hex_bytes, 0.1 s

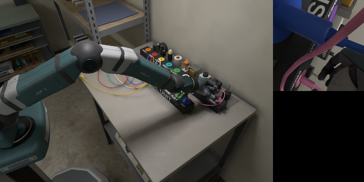R 319 617 596, 84 40 -36, 36 8 93, 11, tips 17 28 107, 17 66 108, 7 43 72. Base. Camera 1537, -5 69 72, 100 8 0

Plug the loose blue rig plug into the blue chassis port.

70D7F376F800800800D487F37AE7FE7F084A7FC800800800800800800
